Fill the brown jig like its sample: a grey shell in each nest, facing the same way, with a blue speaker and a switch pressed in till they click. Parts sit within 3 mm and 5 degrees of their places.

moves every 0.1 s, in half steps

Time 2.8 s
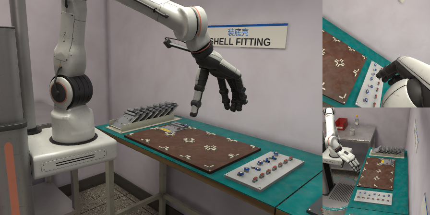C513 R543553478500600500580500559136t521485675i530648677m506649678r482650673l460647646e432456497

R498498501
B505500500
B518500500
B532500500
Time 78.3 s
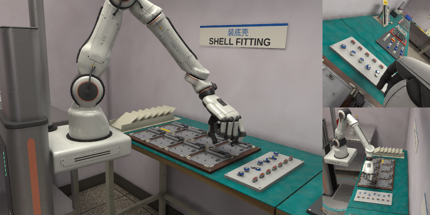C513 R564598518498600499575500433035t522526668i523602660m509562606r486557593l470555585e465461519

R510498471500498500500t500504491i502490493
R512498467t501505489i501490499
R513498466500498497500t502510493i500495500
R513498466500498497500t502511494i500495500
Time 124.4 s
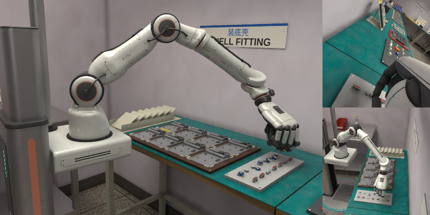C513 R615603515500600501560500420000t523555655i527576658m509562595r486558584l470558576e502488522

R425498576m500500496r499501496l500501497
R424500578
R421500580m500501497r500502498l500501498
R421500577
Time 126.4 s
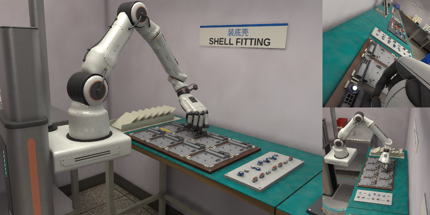C513 R545610586500600499559499419000t523555655i527576658m509564589r485561580l469559572e471476553

hold
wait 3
R500498497
hold
R500500497
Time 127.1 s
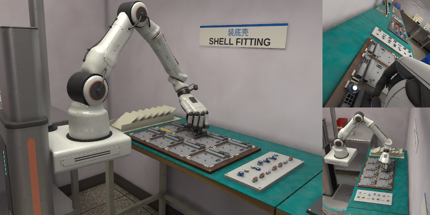C513 R545610586500600500559500419000t523555655i527576658m509564589r485561580l469559572e471476553

hold
hold
R497506497502502499500
R497514497
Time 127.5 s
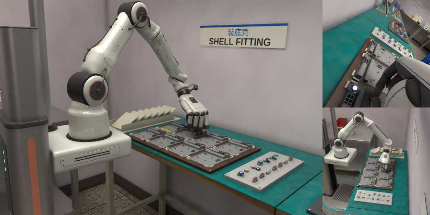C513 R545611586500600500558500419000t523555655i527576658m509564589r485561580l469559572e472476553

R500514497
R500508497
R499504498
hold
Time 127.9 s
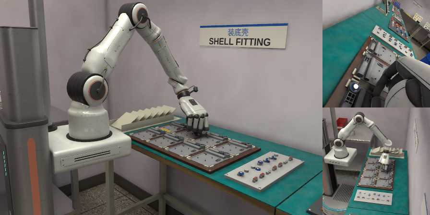C513 R545613585500600500558500419000t523555655i527576658m509564589r485561580l469559572e472477554

Rt507520489i503481488
hold
Rt505515492i502485491
R497500497t500506497i501495497
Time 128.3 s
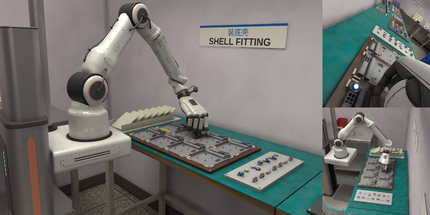C513 R545613585500600500558500419000t526554655i527576657m509564589r485561580l469559572e472477554

Rt498500499i501500500
Rt497499500i499502500
Rt499498500i500503500
R499498498t499497500
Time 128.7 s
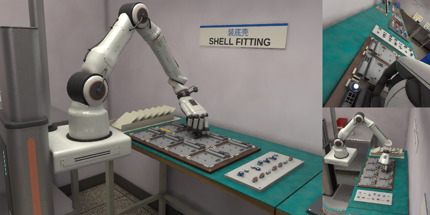C513 R545613585500600500558500419000t523554655i528577657m509564589r485561580l469559572e472477554

R499496498t500494500i499508500m500499503r500499502l500499502
R497484503t500490500i498511500m500499508r500500505
R492474509t501493500i498509499m500497511r500497508l501497507
R485480520m500498510r500499505l501499504
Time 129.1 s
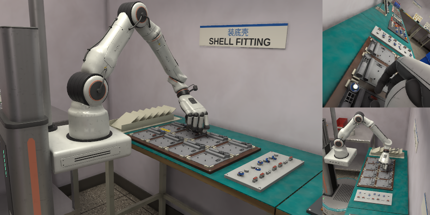C513 R544611586500600500558500419009t523545655i526588657m509562596r485560584l469558575e471476553

R480494526m500500508r501496506l501498507
R487506516m500501505r500497505l501499506
R495512504r500498505
R499520498m500500502
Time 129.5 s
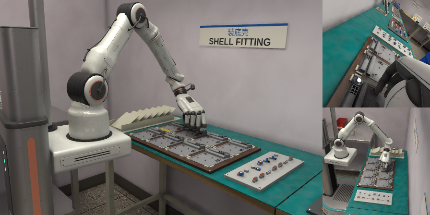C513 R542611590500600500558500419010t524544655i525589656m509562604r486556592l470555583e470477555

R499526498r500501502
R497538497i499501502l500500501
R497546497500500503500i498503504
R495520497i497506508
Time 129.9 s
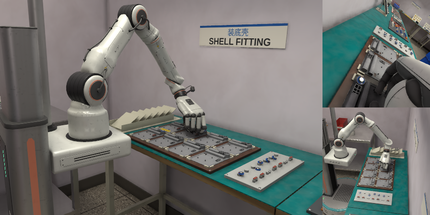C513 R543614590502600500558498419006t524544655i527583649m509561605r486557593l469556585e472478557

R491492495i497508510
R486478489i497510510
R483472483i497509507
R490480488
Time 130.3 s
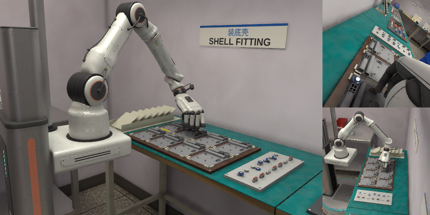C513 R540610589500600499558499419011t524544655i524592660m509561605r486557593l469556585e469475554

R496490495i500498498
Ri501496496
Ri501496496
R500500497
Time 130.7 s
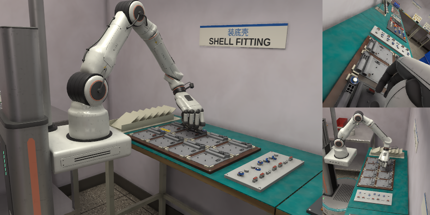C513 R540609589500600500558500419010t524544655i524590658m509561605r486557593l469556585e469475554

R507504502
R512508506i500499499
R509510505
R503514500
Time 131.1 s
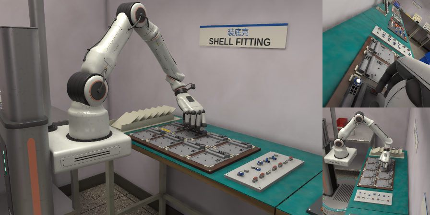C513 R542610590500600499558500419010t524544655i525589657m509561605r486557593l469556585e470476555

R499524498
R499534498
R497550497
R496556498i499503506
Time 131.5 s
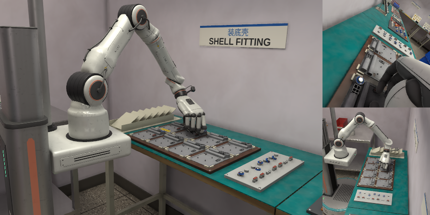C513 R543614590502600499558498418007t524544655i526584649m509561605r486557593l469556585e472478557

R494524499i498505509
R492488499i498506510
R487476493i497509511
R484472487i498508508
